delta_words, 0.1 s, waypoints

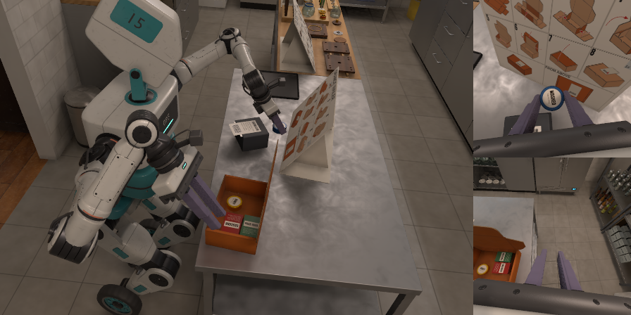R -12 667 542, 56 81 -16, -27 0 -96, 26. L 211 905 1201, 46 87 17, 34 0 -94, 54. Base. Camera 1023, 3 67 74, 100 -5 0

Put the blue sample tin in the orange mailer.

R left 1 near 1 tipaway 0 L left 20 up 1 near 58 ccw 2 close 5 B500500500
